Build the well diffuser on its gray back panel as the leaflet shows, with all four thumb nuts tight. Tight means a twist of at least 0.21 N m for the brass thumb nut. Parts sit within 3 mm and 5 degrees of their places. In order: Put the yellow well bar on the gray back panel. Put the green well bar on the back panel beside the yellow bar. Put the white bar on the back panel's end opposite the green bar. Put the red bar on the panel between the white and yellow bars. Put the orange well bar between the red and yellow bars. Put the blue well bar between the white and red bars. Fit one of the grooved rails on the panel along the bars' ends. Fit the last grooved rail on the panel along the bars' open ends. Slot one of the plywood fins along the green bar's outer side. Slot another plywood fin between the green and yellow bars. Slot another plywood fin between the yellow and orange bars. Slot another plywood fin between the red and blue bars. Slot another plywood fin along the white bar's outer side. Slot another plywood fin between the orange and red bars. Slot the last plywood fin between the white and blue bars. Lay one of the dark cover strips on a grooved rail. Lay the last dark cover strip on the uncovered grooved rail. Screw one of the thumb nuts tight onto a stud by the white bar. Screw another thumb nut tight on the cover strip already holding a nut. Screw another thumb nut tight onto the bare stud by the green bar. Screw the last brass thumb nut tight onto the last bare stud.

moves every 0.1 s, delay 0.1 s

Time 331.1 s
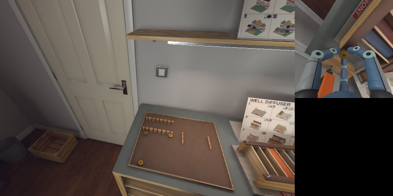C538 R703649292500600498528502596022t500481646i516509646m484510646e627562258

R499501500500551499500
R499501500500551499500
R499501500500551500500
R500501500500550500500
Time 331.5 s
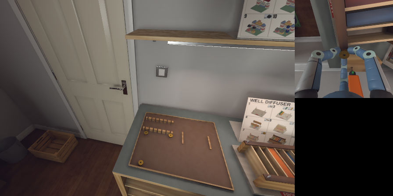C538 R703649292499600498587502549022t500482646i516510646m484510646e627563258

R500501500500551500500
R499501500500551499500
R499501500499551499500
R500501500500551500500
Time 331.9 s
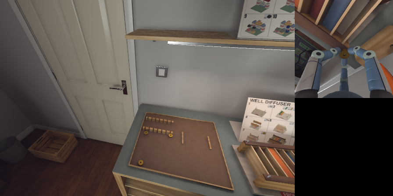C538 R703649292499600498596501473022t500482646i517510646m484511646e628563258

R500501501500551500500
R500501500500550499500
R500501500500551499500
R500501500500551500500
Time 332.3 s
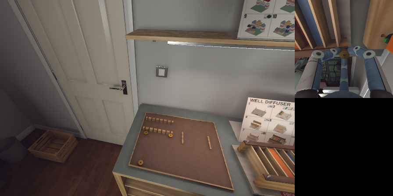C538 R703649292499600499558500419022t500482646i517510646m484511646e628563258

R500501500500551500500
R500501500499551499500
R500501500499547499500
R500501500500529500500
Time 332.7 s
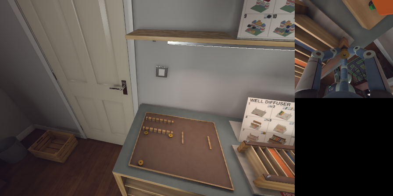C538 R703649292499600499481499402022t500482646i517510646m484510646e628563258

hold
R499501500500501500500
hold
hold
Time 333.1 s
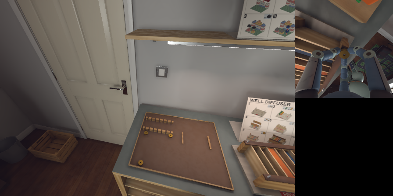C538 R703649292498600500478499403022t500482646i517509646m484510646e628563258

R500499500t500505498i491497497m507495497
R500498500500496500500t500502499i497499499m502498499
R500498500500478500500t500499500i501500500m499500500
R500499499500458501500t500497500i503501500m497502500
R500499499500449501500t500495500i505502500m497503500
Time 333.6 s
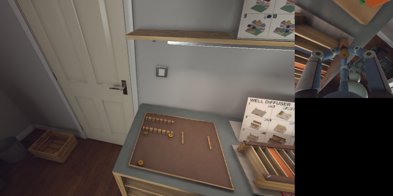C538 R703649292498600499510499401026t500480646i519511646m482510647e628564258

R500500500500448500500
R500500500500449500500t500497500i502501500m498502500
R500500500500449501500t500498500m498501500
R500500500500448501500m498500500
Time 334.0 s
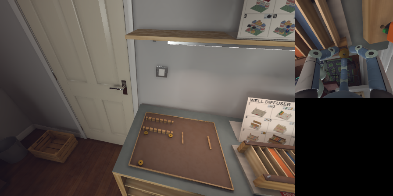C538 R703649292499600498578500437033t500476646i522512646m480513646e628563258

R500500500500448501500i500501500m498500500
R500500500500448501500t500499500
R500500500501448501500
R500500500501449501500i501500500
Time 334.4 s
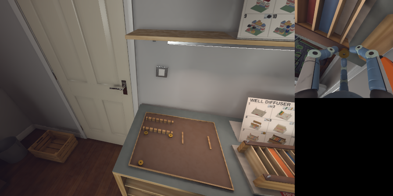C538 R703649292499600498599501512035t500474646i522513646m478513646e628563258

R500500500500449501500
R500500500500449500500
R500500500500449500500
R500500500500448501500
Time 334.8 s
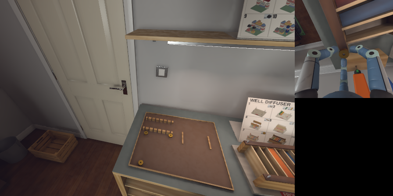C538 R703649292500600498569502573036t500474646i523513646m478513646e627563258

R500500500500449501500
R500500500500449501500
R500500500500448500500
R500500500500449500500
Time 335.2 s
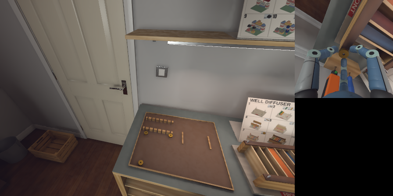C538 R703649292500600498487502599036t500474646i523513646m478513646e627562258

R499500500500449501500
R500500500500449501500
R500500500500448501500
R500500500500448501500
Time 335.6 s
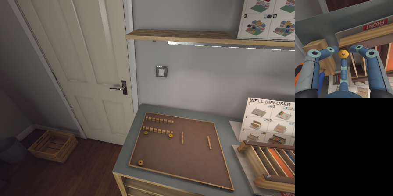C538 R703649292500600499427501568036t500474646i523513646m478513646e627562258

R500500500501449500500
R500500500501448500500
R500500499500452500500
R500500500500471500500
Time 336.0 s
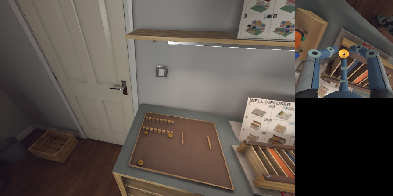C538 R703649292500600500401500488036t500474646i523513646m478513646e627562257

R500500500500490500500
hold
hold
Rt500510500i491495500m508495500
Rt500503499i496498498m504498498
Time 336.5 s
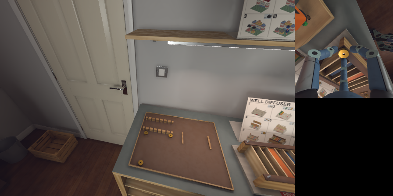C538 R703649292500600500402500479033t500476646i522512647m479512647e627562257

Rt500503500i497498500m503498500
Ri496498500m504498500
Rt500499501i502501501m502499501
Rm504498500
Rt500502500i497498499m502499499
Rt500506498i492495497m506496497
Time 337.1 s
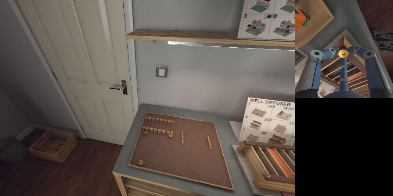C538 R703649292500600500402500480026t500478647i519511647m484510647e627562257

Rt500509496i488493494m510494494
Rt500505497i492496496m507496496
Ri493496497
hold
R500500500500512500500
